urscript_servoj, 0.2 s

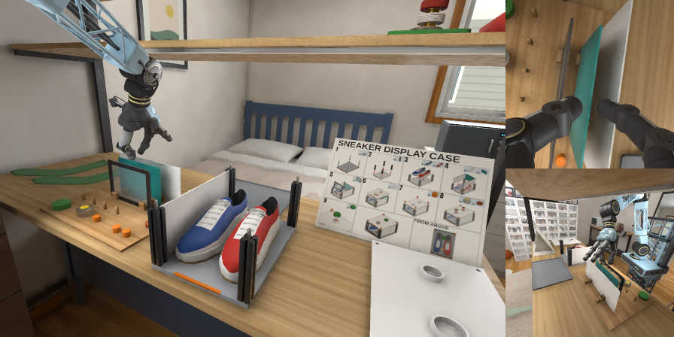R joints 14 16 44 102 10 52 2, 620 335 190, 7 40 -91, 93 30 20, 15, tips 0 -20 176, 30 124 157, 0 18 178, -30 125 157. Torso joints 272. Base. Camera 240 -482 421, 73 61 -31, 65 -76 6
servoj([0.2437, 0.2735, 0.7653, 1.7785, 0.1762, 0.9116, 0.0381])
rq_move(230)
set_thumb([0.000, -0.020, 0.176])
set_index([0.030, 0.124, 0.157])
set_middle([0.000, 0.018, 0.178])
set_ring([-0.030, 0.125, 0.157])
set_torso([0.272])
set_base([0.000, 0.000, 0.0000])

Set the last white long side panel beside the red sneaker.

servoj([0.2374, 0.3605, 0.7518, 1.7207, 0.2333, 0.9043, 0.0960])
set_thumb([0.000, -0.021, 0.176])
set_index([0.030, 0.125, 0.158])
set_base([0.000, 0.000, 0.0003])
